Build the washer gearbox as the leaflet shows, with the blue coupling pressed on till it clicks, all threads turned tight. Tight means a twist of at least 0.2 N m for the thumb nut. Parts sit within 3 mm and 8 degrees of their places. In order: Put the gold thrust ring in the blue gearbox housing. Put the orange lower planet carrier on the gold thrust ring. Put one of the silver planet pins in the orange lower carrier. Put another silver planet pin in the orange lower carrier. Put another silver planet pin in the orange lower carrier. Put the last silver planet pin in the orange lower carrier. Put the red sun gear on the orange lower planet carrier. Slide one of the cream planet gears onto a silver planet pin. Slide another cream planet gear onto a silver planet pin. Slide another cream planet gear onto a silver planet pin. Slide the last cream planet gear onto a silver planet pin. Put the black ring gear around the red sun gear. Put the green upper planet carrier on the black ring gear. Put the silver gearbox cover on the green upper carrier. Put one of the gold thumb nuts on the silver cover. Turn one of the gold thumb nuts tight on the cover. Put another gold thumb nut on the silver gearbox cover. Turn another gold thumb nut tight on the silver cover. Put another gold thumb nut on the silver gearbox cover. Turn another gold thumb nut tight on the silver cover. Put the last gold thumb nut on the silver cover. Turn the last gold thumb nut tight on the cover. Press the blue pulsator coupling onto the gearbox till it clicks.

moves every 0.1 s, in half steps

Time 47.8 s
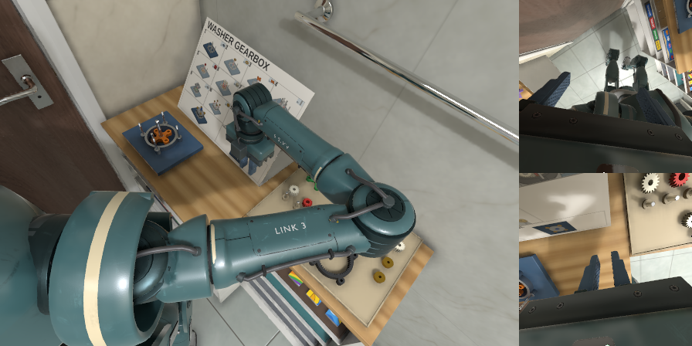C555 R507647352500600500573500431020e548588289 L353561321500600500600500501110e297542286

R597514450500500500500
R599514449500498500500
R598512452e495522416
R598512452e492522424
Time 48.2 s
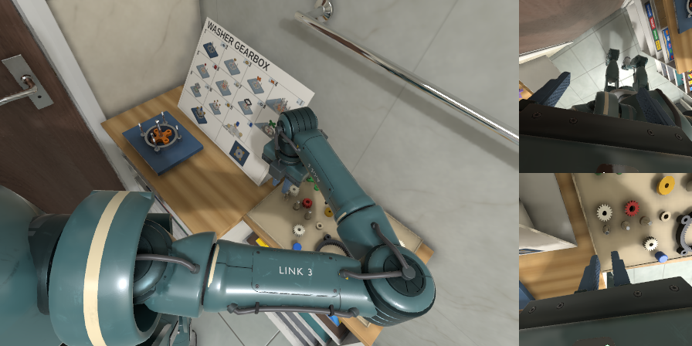C555 R528650341500600500573500432020e549592269 L353561321500600500600500501110e297542286

R592516454e489522437
R576526462
R553534472500498500500
R531532485
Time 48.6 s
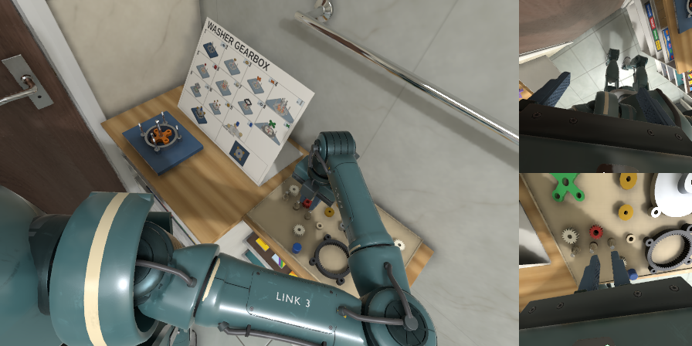C555 R544655333500600500574500432020e547595258 L353561321500600500600500501110e297542286

R514524495
R504514498
hold
hold
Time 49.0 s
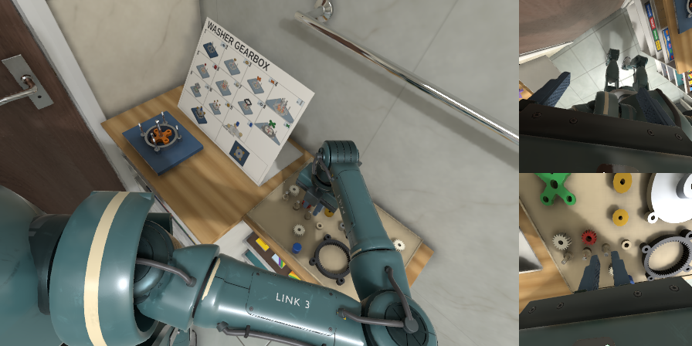C555 R546659332500600500574500433020e547595257 L353561321499600500600501501110e297542286

hold
R500510500500500498500
R500520500
R500528500
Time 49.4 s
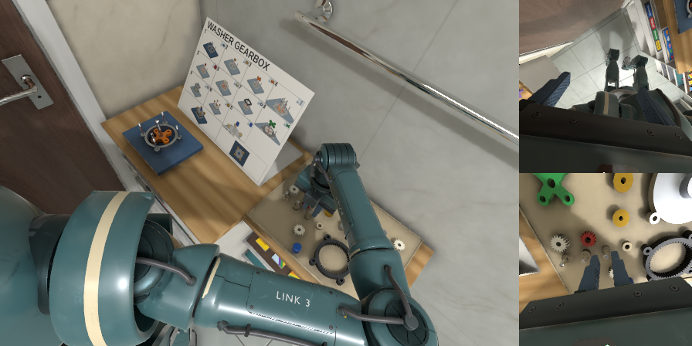C555 R546661332501600500574500433020e547595258 L353561321499600500600501501110e297542286

R500532500
R500526500
R500514500
hold
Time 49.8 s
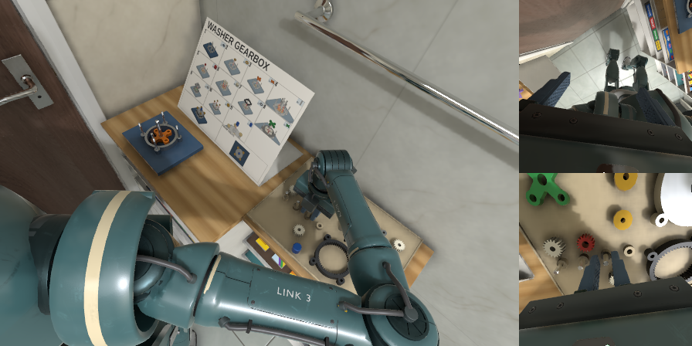C555 R546666332501600500574500433020e547594259 L353561321499600500600501501110e297542286

R500502500
R500502500500500500480
hold
hold
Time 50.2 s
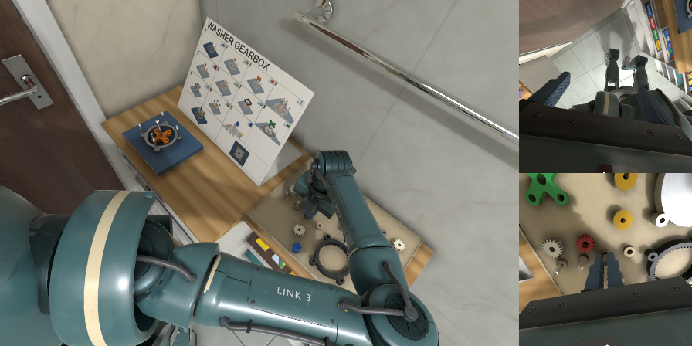C555 R546666332501600500574499433007e547594259 L353561321499600500600501501110e297542286

hold
hold
hold
R500488500
R500476500
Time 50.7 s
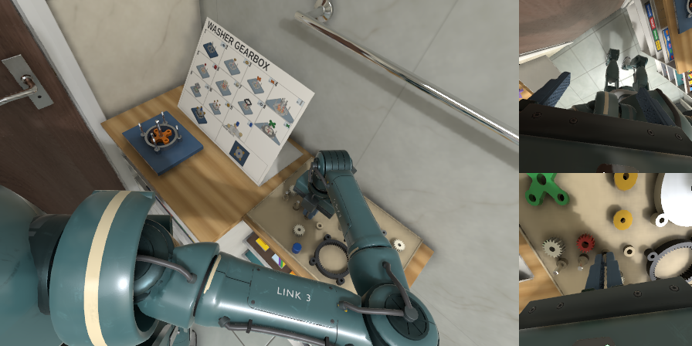C555 R546665332501600500574499433006e547594259 L353561321499600500600501501110e297542286

R500458500e497508492
R496442502e498512496
R485436510
R468440519498502500500
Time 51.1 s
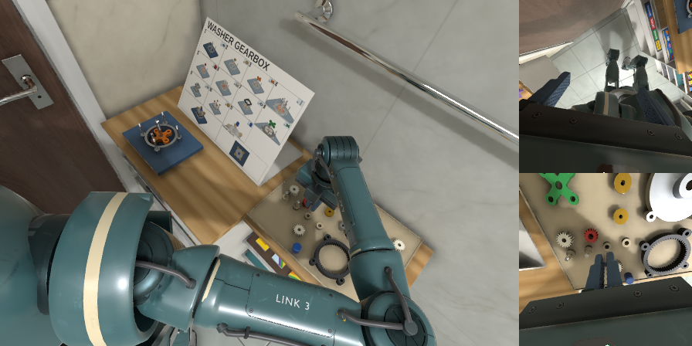C555 R545654333501600500574500433006e547596258 L353561321499600500600501501110e297542286

R441456536498504500500
R421474550500506500500
R409484558500508500500
R406484560500508500500
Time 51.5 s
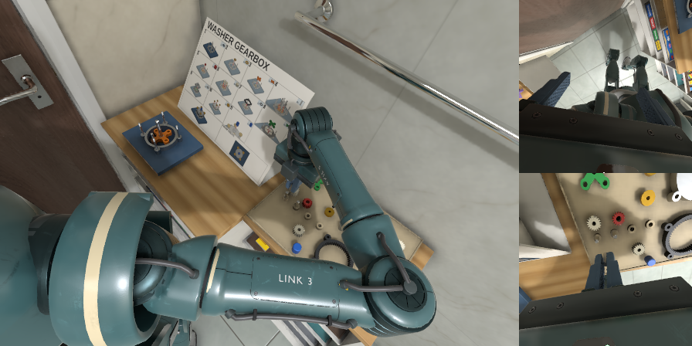C555 R532648341501600500571499430006e549592270 L353561321499600500600501501110e297542286

R406486560500508500500
R406486560500508502500
R408486560502508502500
R408486560502508502500e476470599
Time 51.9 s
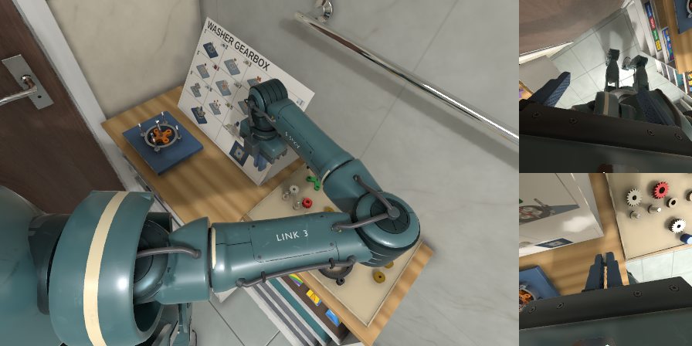C555 R510644355501600500567499425006e547587291 L353561321499600500600501501110e297541286

R406486560500508500500
R406484562500508500500
R406486560500508502500
R406484560502508502500
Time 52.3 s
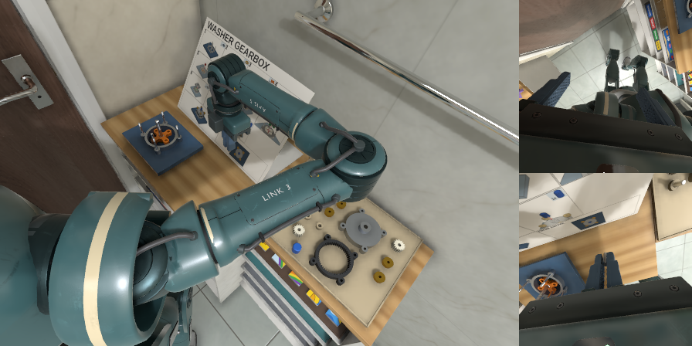C555 R489641368501600499562499421006e539581313 L353561321499600500600501501110e297541286

R405484558502508500500
R406486560500508500500e432478583
R406488560500508502500
R406490560502508502500
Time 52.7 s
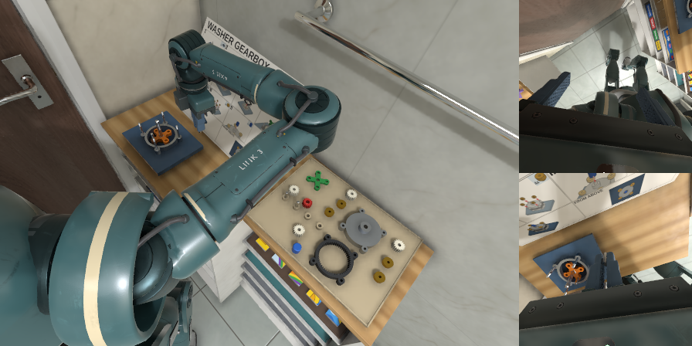C555 R469638381501600499557499418006e525577331 L353561321499600500600501501110e297542286

R406494560502508502500
R407498558500508500500
R415508553500508500500
R428518546502506500500
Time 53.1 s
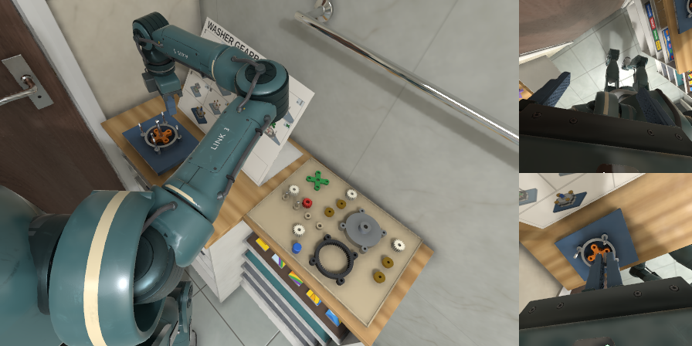C555 R450638393501600499552499414006e506577344 L353561321499600500600501501110e297542286

R457540529
R481560514
R498570504
R502566502500502502500e496524504
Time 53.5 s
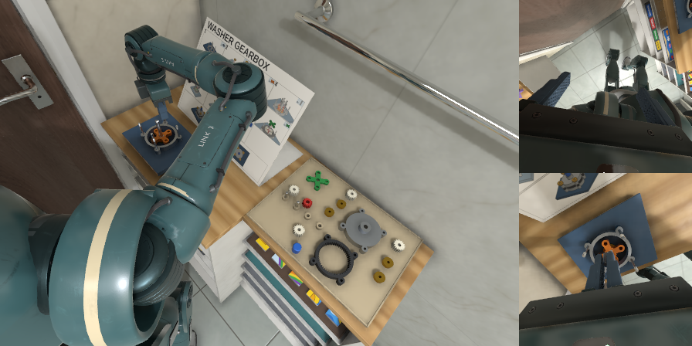C555 R444649397501600500551500414006e499583348 L353561321499600500600501501110e297542286

R500550500e498518502
R500532500500500500500
R500514500
hold
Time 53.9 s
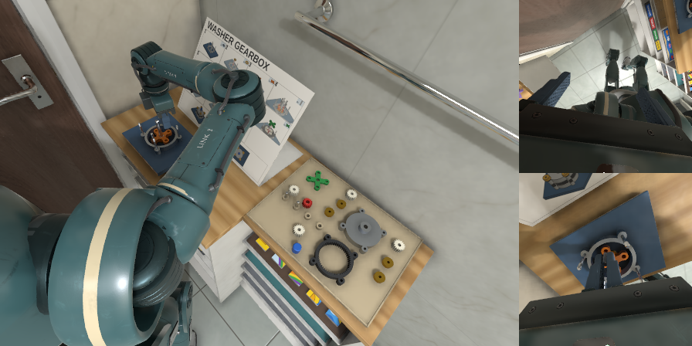C555 R444657397500600500550500414006e499586348 L353561321500600500600500501110e297541286

R500500500
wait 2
R502500500
R502502500502500500500
R502508500
R502512500
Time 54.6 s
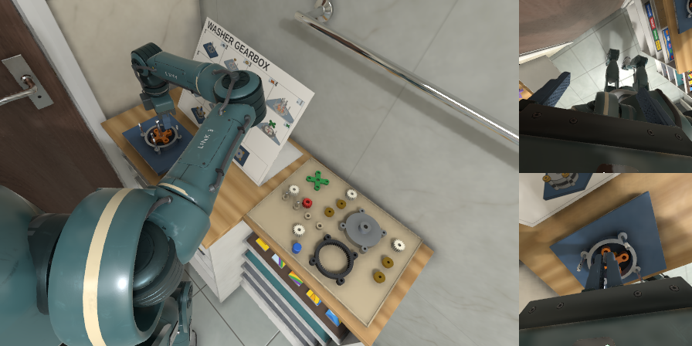C555 R444658397500600501551501414006e499586348 L353561321500600500600500501110e297541286

R500512500
R500512500
R500512498
R500510500
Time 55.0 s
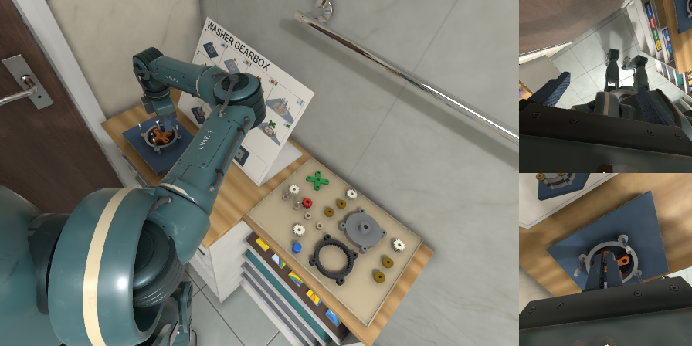C555 R444660397500600501550500414006e499587348 L353561321500600500600500501110e297541286

R500506500
hold
hold
hold
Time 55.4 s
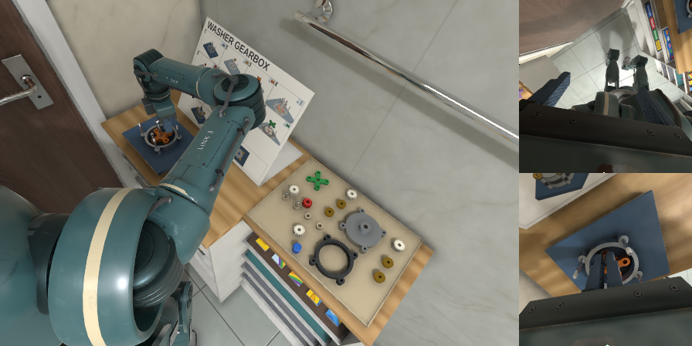C555 R444661397500600501550501414006e499588348 L353561321499600500600501501110e297541286

hold
R500500500500500500510
R500500500500500500507
hold
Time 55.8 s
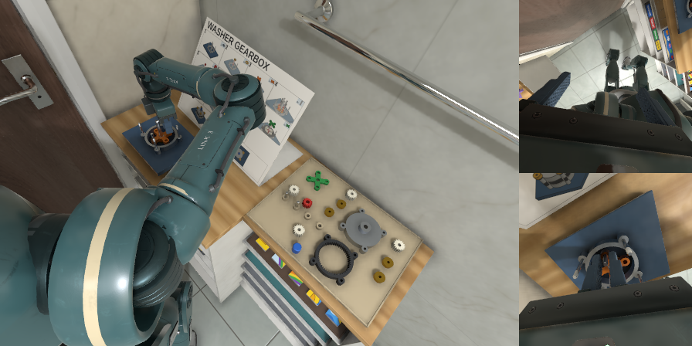C555 R444661397500600501550501414013e499588348 L353561321499600500600501501110e297541286

hold
R500494500
R500486500
R498468500
R498446500
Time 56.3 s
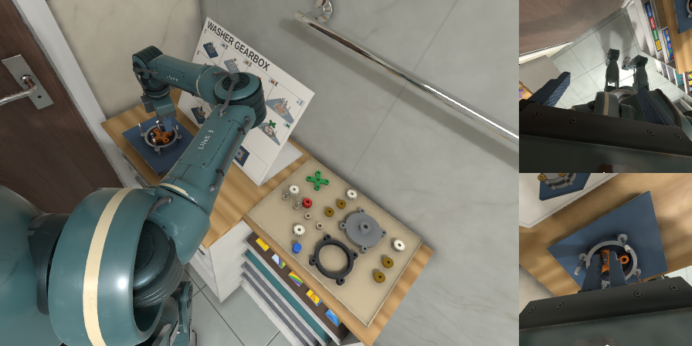C555 R444658397500600501551501414013e499586348 L353561321499600500600501501110e297541286

R504428498500498500507
R509420493
R528432479
R556464456
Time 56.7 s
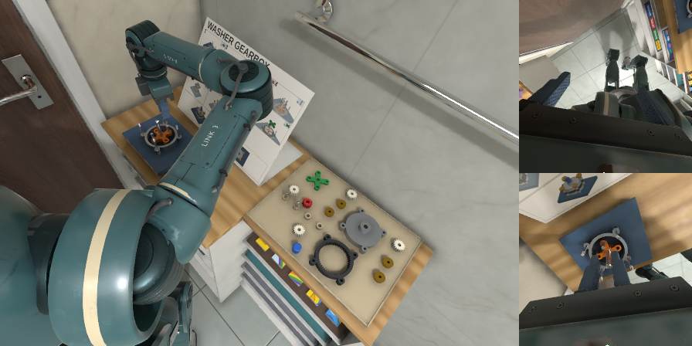C555 R446643395500600501551501414020e503579346 L353561321500600500600500501110e297541286

R580488439
R588502435e588494441
R588506435
R588510433498498498500
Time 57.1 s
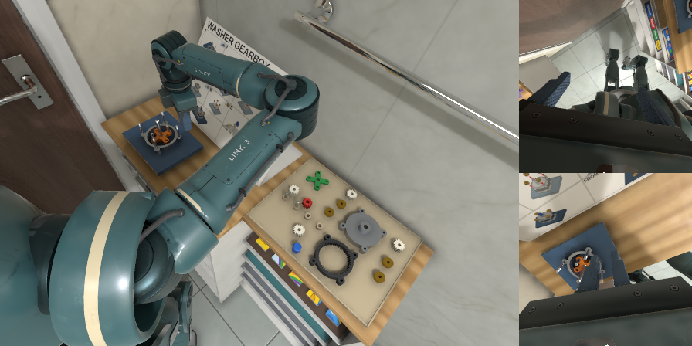C555 R464642382500600501551501414020e522578334 L353561321500600500600500501110e297542286

R588510433
R588512433
R588514433
R588516433
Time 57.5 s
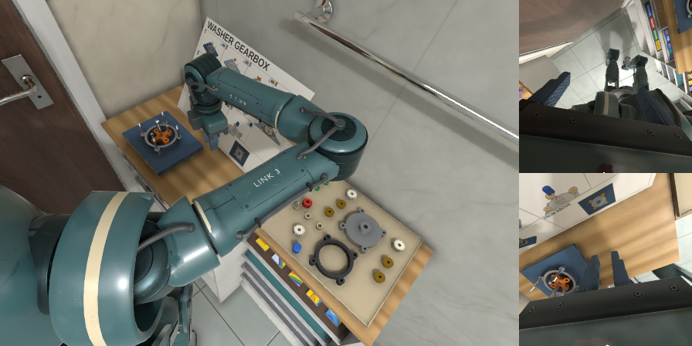C555 R483644367500600501552500415020e537581316 L353561321500600500600500501110e297542286

R588516433498498500500
R588516435
R588514439
R593514442
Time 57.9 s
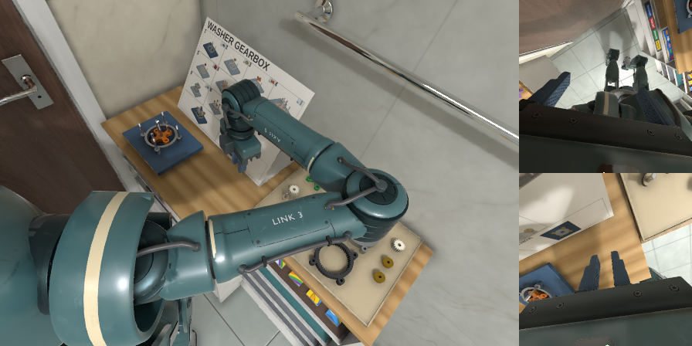C555 R501647353500600500553500415020e547587294 L353561321500600500600500501110e297542286

R597514446
R598514454
R601514461500498500500
R601516469e495520432
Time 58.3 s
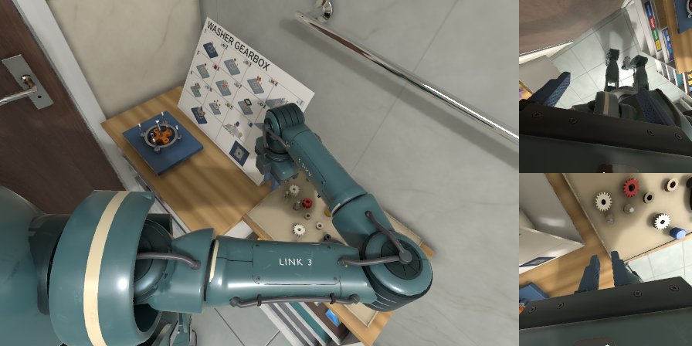C555 R522650343500600500553500415020e549591273 L353561321500600500600500501110e297542286

R592522476e495518452
R573530482e495512472
R547534489
R524530496
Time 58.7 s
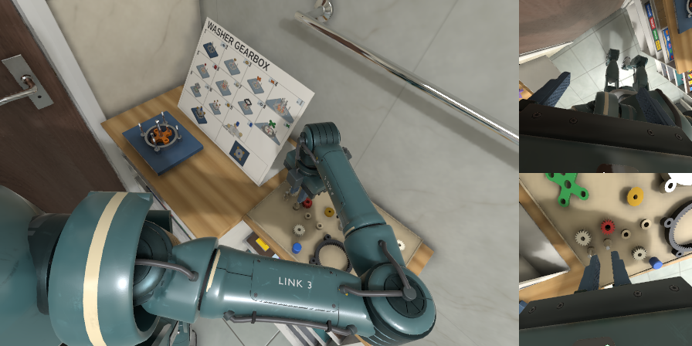C555 R537655339500600500554500416020e548594265 L353561321500600500600500501110e297541286

R508520499
hold
hold
R498500500
hold
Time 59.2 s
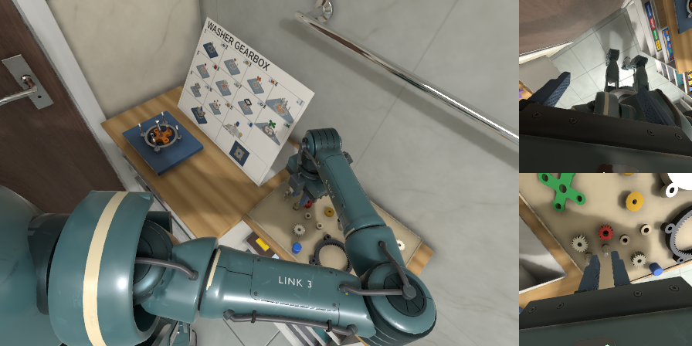C555 R539659339500600500554500416020e548594265 L353561321500600500600500501110e297541286

hold
R500510500
R500520500500498498500
R502530500
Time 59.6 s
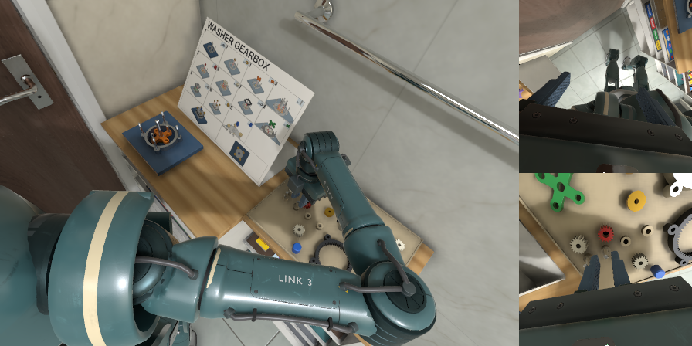C555 R539661339501600500554500416020e548593266 L353561321499600500600501501110e297541286

R502532500
R500526498
R500514500
hold
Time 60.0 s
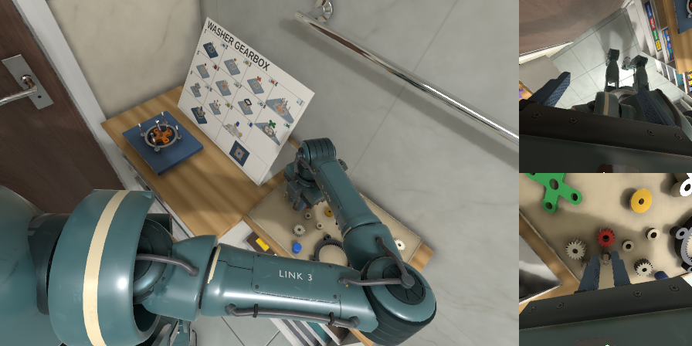C555 R539666339501600500554500416020e548593267 L353561321499600500600501501110e297541286

R500502500
R500500500500500500480
hold
R500500500
hold
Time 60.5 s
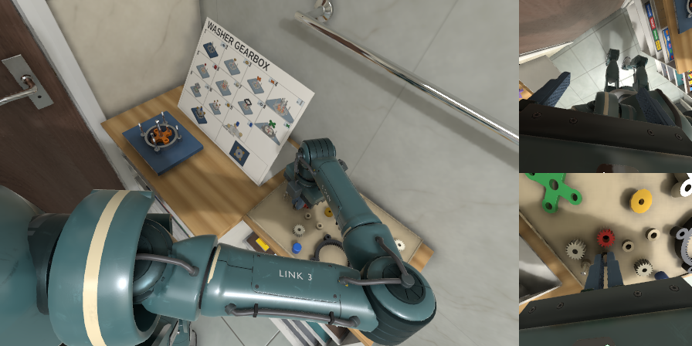C555 R539666339501600500554500416007e548593267 L353561321499600500600501501110e297541286

hold
hold
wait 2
R500490500
R500478498
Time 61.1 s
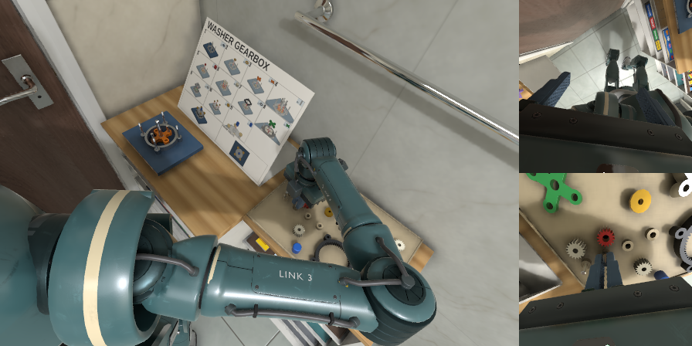C555 R539665339501600500554499416006e548593267 L353561321499600500600501501110e297541286

R500458500
R496442500
R484434504500504500500
R469438507500508500500e501502508
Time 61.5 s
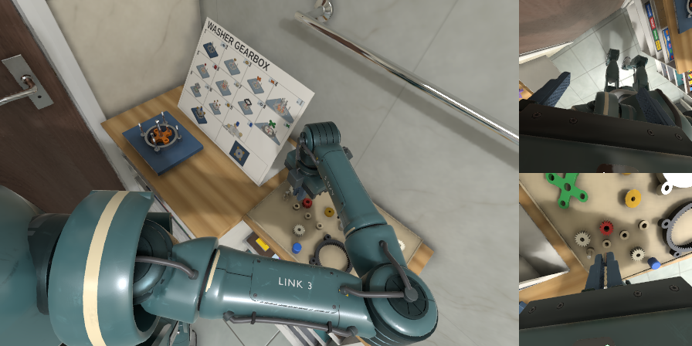C555 R537653339501600500553500415006e548593265 L353561321499600500600501501110e297541286

R440456518498514500500e503500532
R413474531498518500500
R400484543500522500500
R400486549500524502500
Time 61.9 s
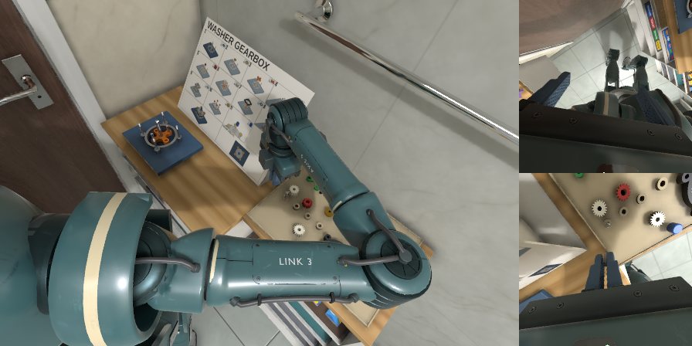C555 R519647346501600500540499409006e549591276 L353561321499600500600501501110e297541286

R401486555500524502500
R403486556500524502500
R405484558502524500500
R407484558502524500500
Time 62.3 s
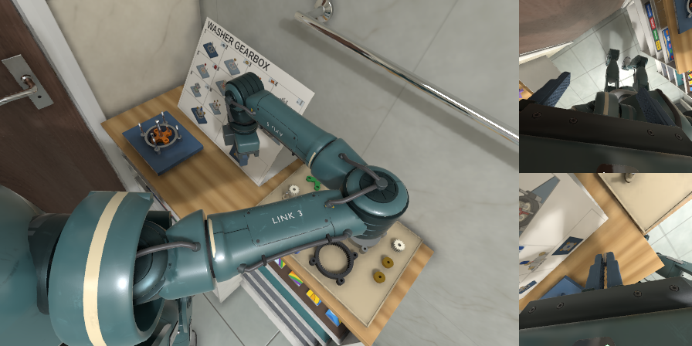C555 R498644358501600500524500403006e546585297 L353561321499600500600501501110e297541286

R405486558500524502500e458468601
R405486558500524502500e448468600
R405484558500524500500
R404484558500522500500
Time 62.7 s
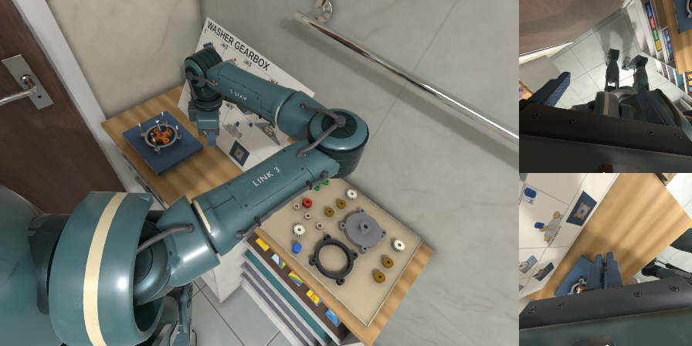C555 R481641369501600499508499400006e535579319 L353561321499600500600501501110e297541286

R405486558502522502500
R405486558502524502500
R405488558502524502500
R405490558500524500500
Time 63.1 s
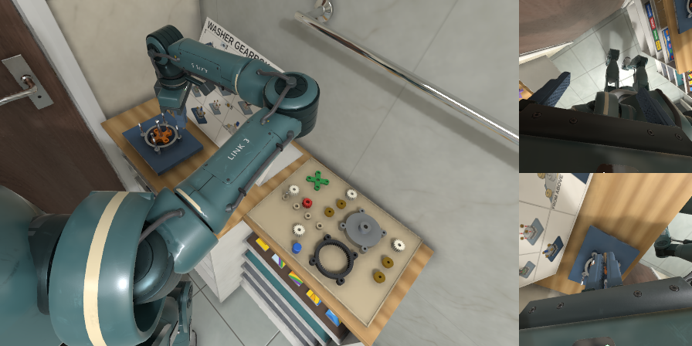C555 R458638383500600500489500401006e519576336 L353561321499600500600501501110e297541286

R404494558500524500500
R405498556502522500500e405494552
R417506551502520502500e416498539
R430518543502516502500
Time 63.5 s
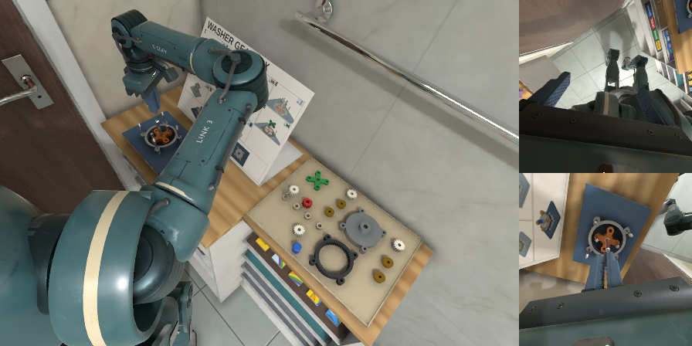C555 R439639394500600500473500404006e499576347 L353561321499600500600501501110e297541286

R459542528502510500500
R481562514
R498570504500502500500
R502564500
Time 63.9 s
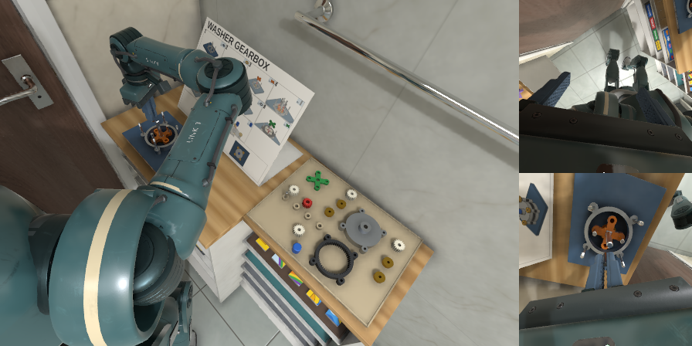C555 R435651397501600500470500405006e492582350 L353561321499600500600501501110e297542286

R502550500
R500532500
R500514500
R500504500
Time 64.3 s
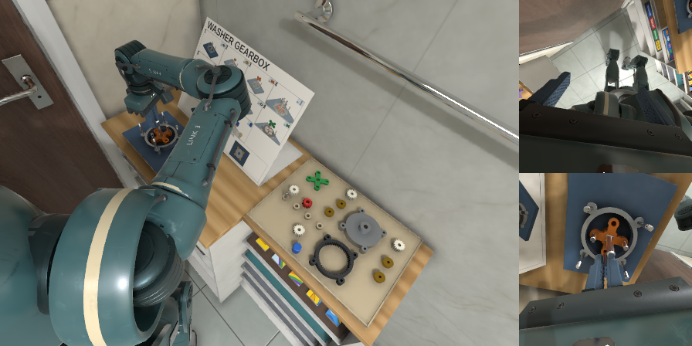C555 R435657397500600500470500405006e492585351 L353561321499600500600501501110e297542286

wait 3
R500502500
R502506500
R500512500
R500512500
